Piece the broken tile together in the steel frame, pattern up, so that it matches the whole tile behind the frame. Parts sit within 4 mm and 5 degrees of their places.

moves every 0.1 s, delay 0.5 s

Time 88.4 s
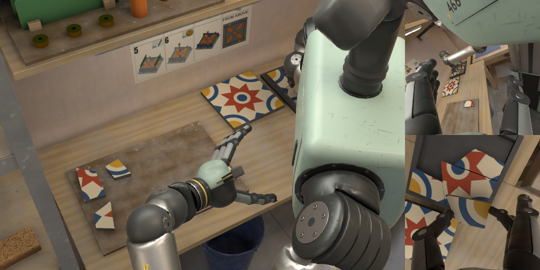C548 R588777556515597519577501437064t500455645i523587641m500537647r477578645e606736470 L526704415573525563543555428126t500576645i523426647m500426647r477426647e496713304

R519508509
R510503504
hold
hold
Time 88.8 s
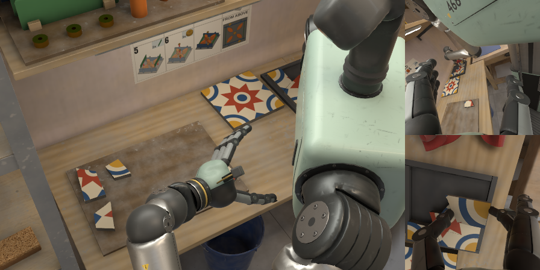C548 R608780567517597517570500428064t500455645i523587641m500537647r477578645e597738477 L526704415573525563543555428126t500576645i523426647m500426647r477426647e496713304

hold
hold
hold
hold
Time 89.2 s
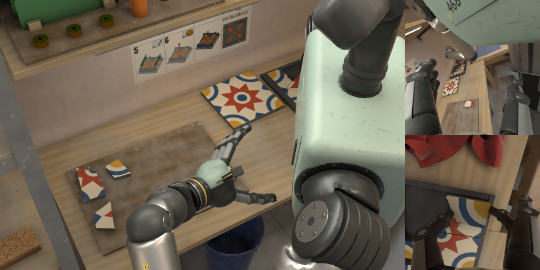C548 R615784570517597517570500429064t500455645i523587641m500537647r477578645e588740482 L526704415573525563543555428126t500576645i523426647m500426647r477426647e496713304

hold
R500499498
hold
hold
hold
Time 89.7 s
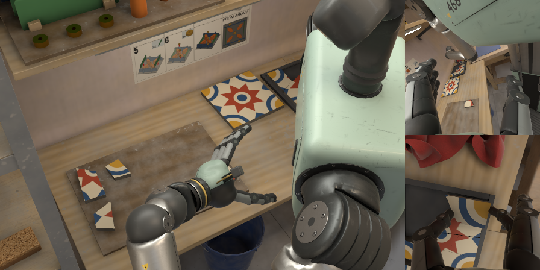C548 R615784570517597517570500429064t500455645i523587641m500537647r477578645e588740482 L526704415573525563543555428126t500576645i523426647m500426647r477426647e496713304

R502501499499501502500
R503503498498501503500
R502503498
R502502499
R501505499
R500507499
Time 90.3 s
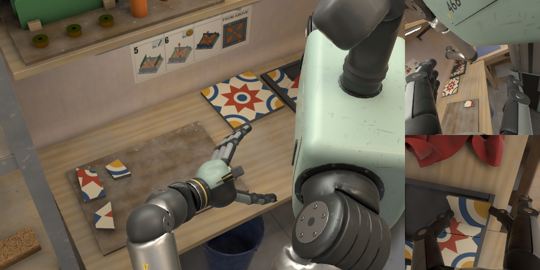C548 R615785570516597516570500428064t500455645i523587641m500537647r477578645e588740482 L526704415573525563543555428126t500576645i523426647m500426647r477426647e496714304

R500507499499500498500
R500505499498500497500
R500503499498500497500
R500502499499500498500
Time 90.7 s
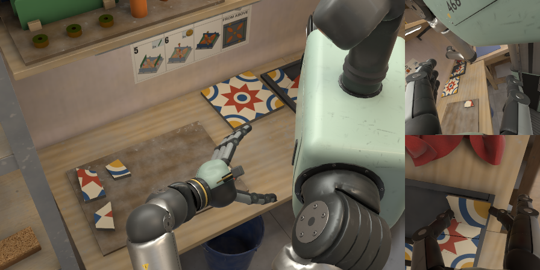C548 R615786570515598515570500428064t500455645i523587641m500537647r477578645e587740483 L526704415573525563543555428126t500576645i523426647m500426647r477426647e496714304

hold
hold
R501500499500500500500
hold
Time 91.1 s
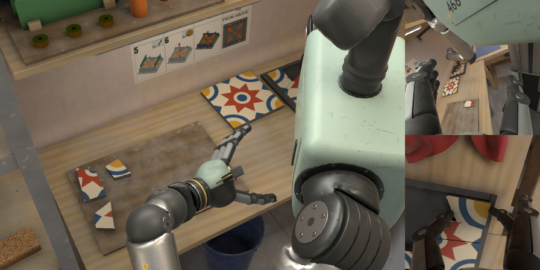C548 R614790570518597513570496428064t500455645i523587641m500537647r477578645e586740484 L526704415573525563543555428126t500576645i523426647m500426647r477426647e496714304

Rt500507500m500489499
Rt500502500m500496500
R501499499t500499500m500501500
R501498499
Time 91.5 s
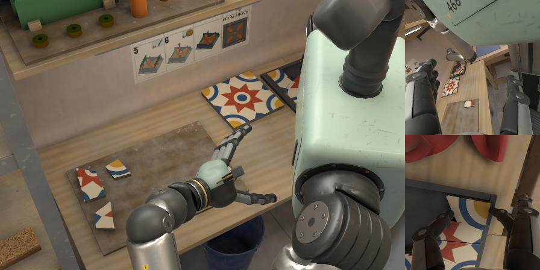C548 R614790570519597512570495428064t500455645i523587641m500537647r477578645e587740484 L526704415573525563543555428126t500576645i523426647m500426647r477426647e496713304

Rm500501500
R501498499t500499500m500501500
R500497499t500497500m500503500
Rt500496500m500503500
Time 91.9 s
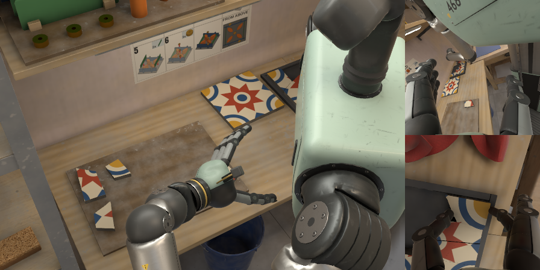C548 R614790570519597512570495428066t500454645i523587641m500538647r477578645e587740484 L526704415573525563543555428126t500576645i523426647m500426647r477426647e496714304

Rt500497500i500503498m500504500r500504498
Rt500501500i500508494m500504500r500513493
Rr500516491
R501498499t500503500i500513490m500498500r500520486
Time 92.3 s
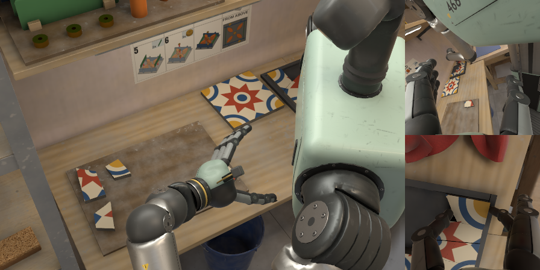C548 R614789570519597512570495428069t500453645i523587641m500539647r477578645e588740484 L526704415573525563543555428126t500576645i523426647m500426647r477426647e496714304

R501493499t500506500m500494500
R500487498t500509500m500491500
R496482494501499501500t500511500m500495500
R490481488501499502500t500505500m500495500
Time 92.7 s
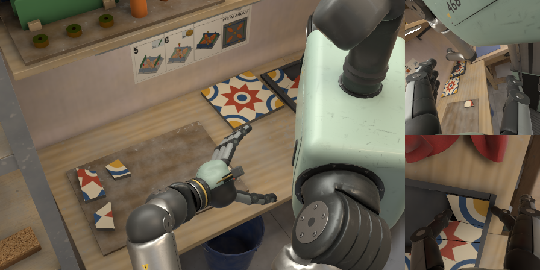C548 R614789570519597512570495428075t500451645i523593637m500544647r477589640e588740484 L526704415573525563543555428126t500576645i523426647m500426647r477426647e496714304

R477484475501497502500t500505500
R464488463501494502500t500501500
R458494457501490502500t500505499i500499500m500492498r500497502
R458498456501486502500t500502500i500501499m500499500r500501500
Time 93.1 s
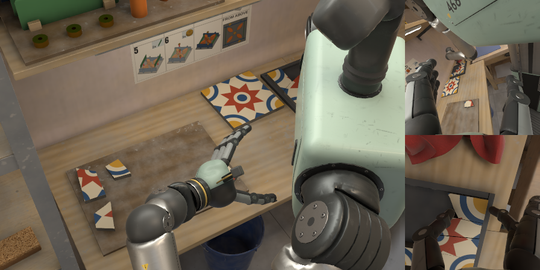C548 R614784569519597513570496429060t500459645i523601630m500537647r477602629e593739482 L526704415573525563543555428126t500576645i523426647m500426647r477426647e496714304

R458500456500483502500t500503500m500496500r500500501
R457501456499482501500t500501501i500504496m500503501r500502499
R458501457499482501500
R458500456500481501500m500503500
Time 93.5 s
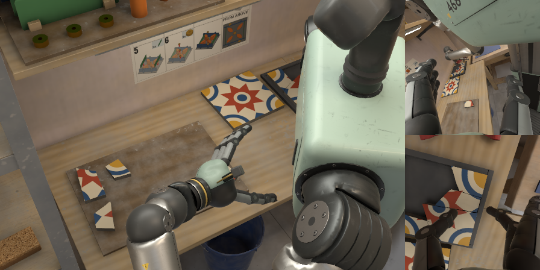C548 R600779556516597517576499435053t500462645i523601631m500533647r477602630e604737469 L526704415574525563543555428126t500576645i523426647m500426647r477426647e496714304

R458500456500481501500i500504496
R458500457500481500500i500504496
R459500458500481500500
R459500459499481500500e535477526
